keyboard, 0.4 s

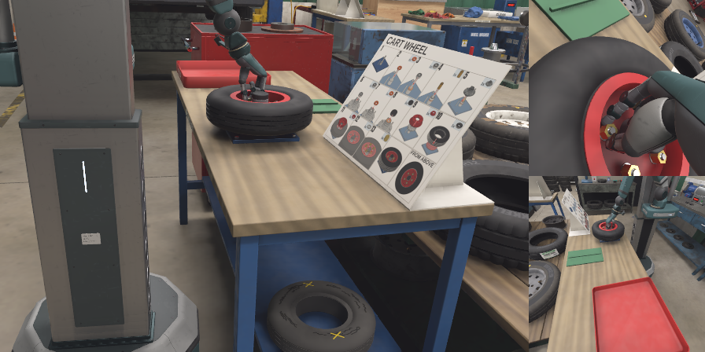R -32 363 1478, -16 98 -7, 93 17 33, 0, tips 6 36 124, 25 55 125, 6 47 72. Base. Camera 1261, 2 39 92, 100 -5 0

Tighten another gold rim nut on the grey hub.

> x1 thumb 2 3 -3 index -1 -1 -1
